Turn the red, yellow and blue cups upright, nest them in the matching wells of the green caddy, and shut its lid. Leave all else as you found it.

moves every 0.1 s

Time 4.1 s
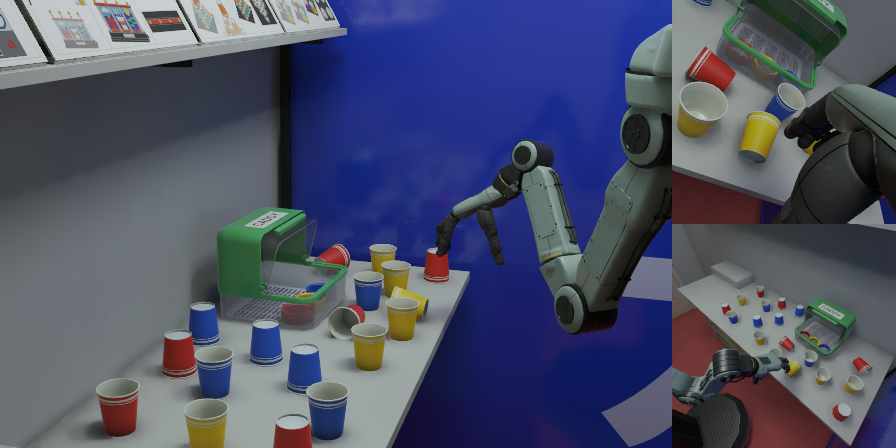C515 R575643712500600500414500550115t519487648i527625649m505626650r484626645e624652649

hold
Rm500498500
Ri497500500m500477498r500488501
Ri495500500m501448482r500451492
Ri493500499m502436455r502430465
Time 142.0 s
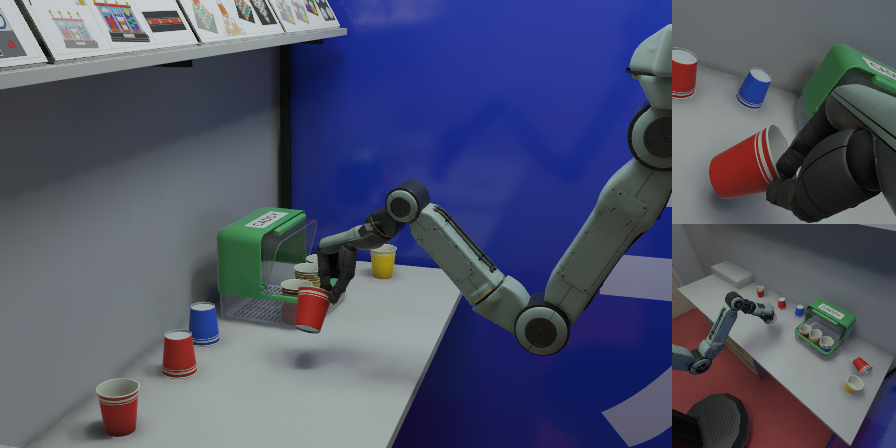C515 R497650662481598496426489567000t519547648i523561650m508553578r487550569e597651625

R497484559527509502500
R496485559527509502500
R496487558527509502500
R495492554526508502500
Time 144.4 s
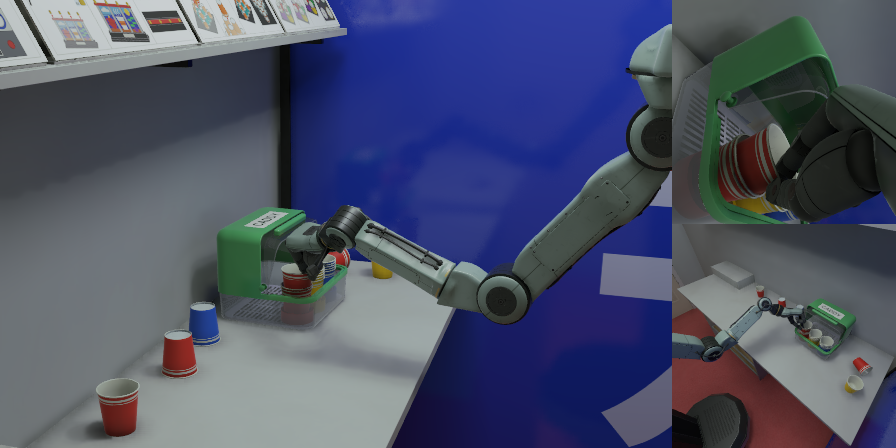C515 R485657715509583555428467561000t520547649i523561650m508554576r487552567e581640634

R500517500
R500508500
hold
hold
R500500500t502508497i501494498
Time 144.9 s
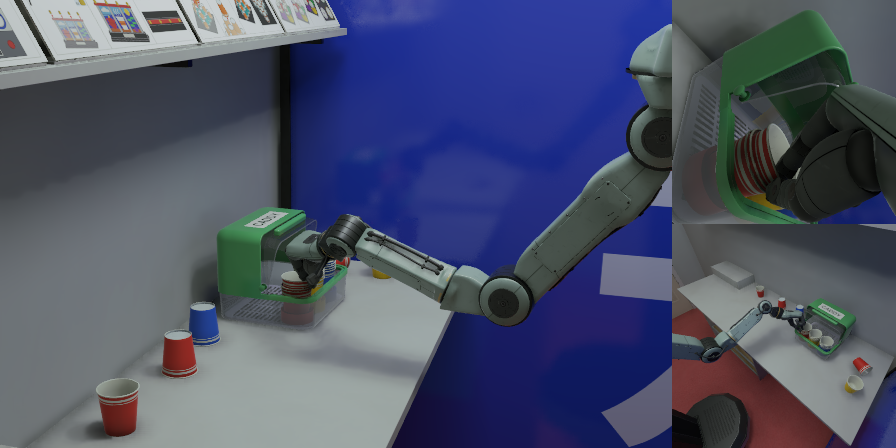C515 R485660715508583555428467561000t520547649i523561650m508554576r487552567e582640634

R500501500t501503499i500498499
Rt500499500i500501500
hold
R500499500i500503501
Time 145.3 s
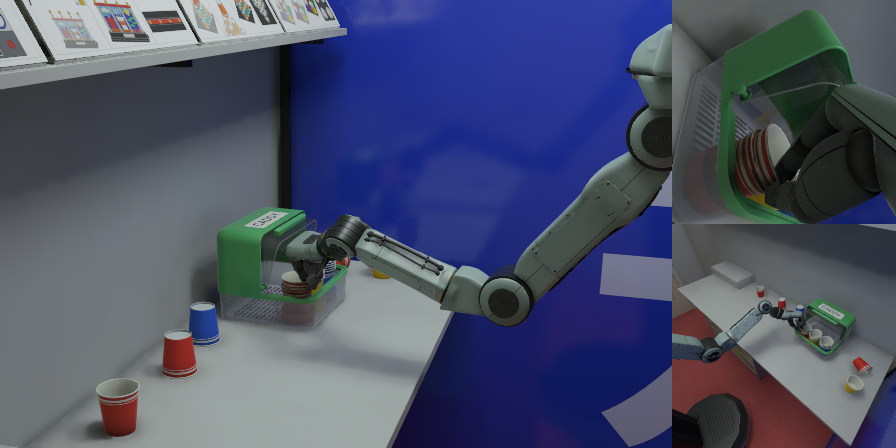C515 R485661715508583555428467561000t519544649i523560650m508554576r487552567e582640634

R499498501t500501500
R499497501t500498500i499505501
R499496501t500494499i498515501m500499504r500499503
R498489499t500489499i497521500m500498508r500499506
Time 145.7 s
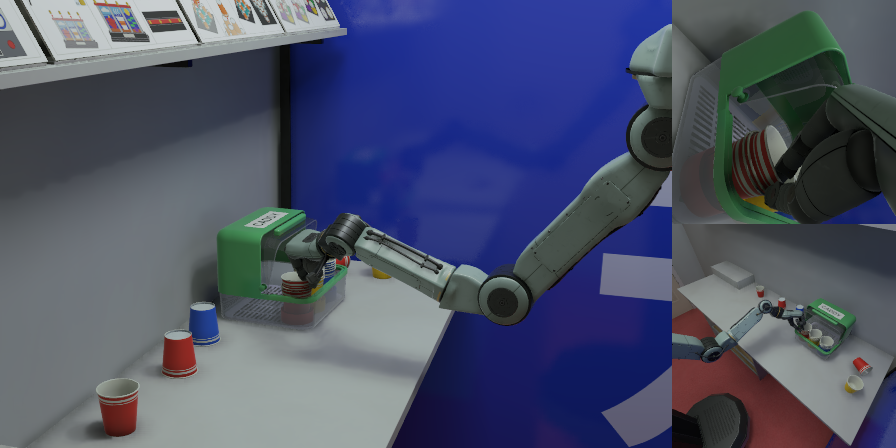C515 R485660715508583555428467561000t519542649i522565651m508553577r487551568e581640634

R498481497i498513499m500499510r500499506
R501481497497499501500t500495501i499504499m500500508r500499507
R506485499494498503500t500500501m500501505r500499506
R517487503490497505500i500498500r500498505
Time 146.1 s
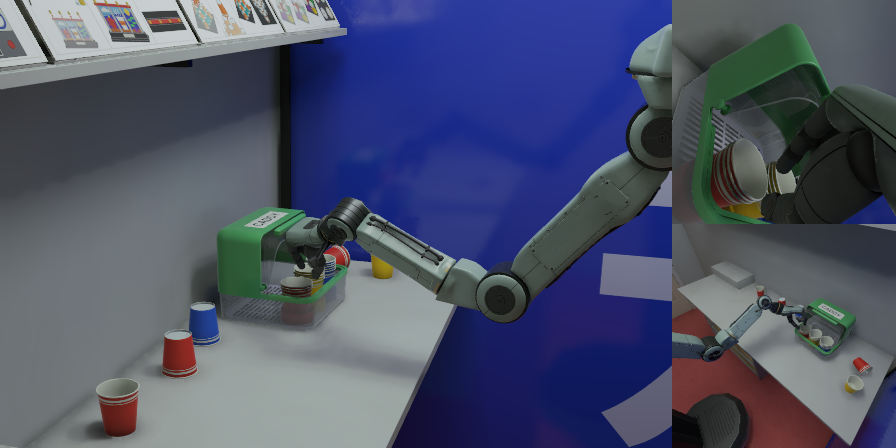C515 R485652714506585552428468561012t519534649i520578650m508552587r487550577e581639635

R527488505486496507500t500502500m500500502
R536488506484495509500
R542488506483495509500
R541489505484495508500
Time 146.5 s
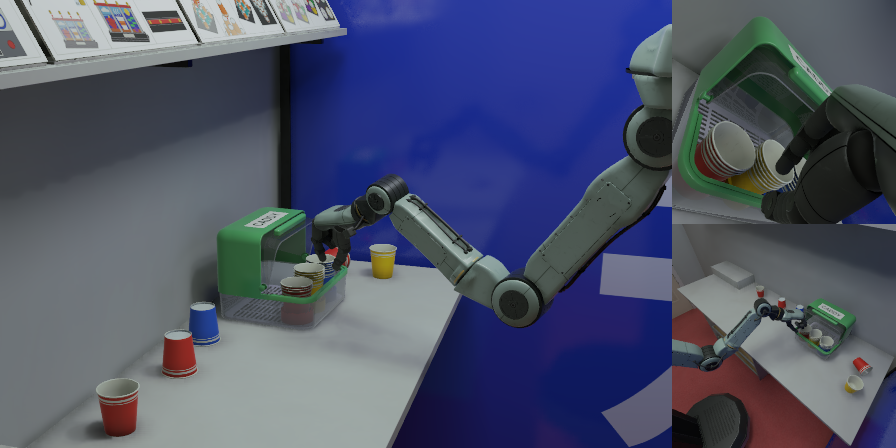C515 R497648715493593535427471562010t519535649i521577650m508552589r487548579e591644640

R535492505487495507500
R528495504490497505500
R521496503493498503500
R512498501
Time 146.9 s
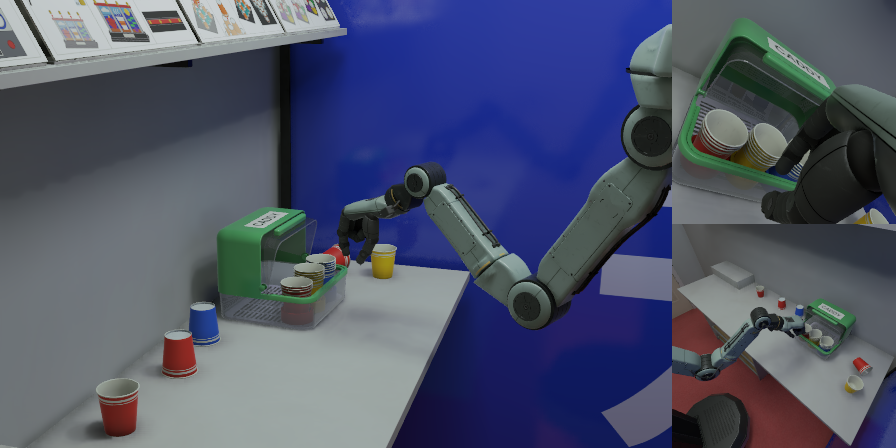C515 R511644716481597517426475562010t519535649i521577650m508552589r487548579e599646644

hold
R500500500
hold
B500500499
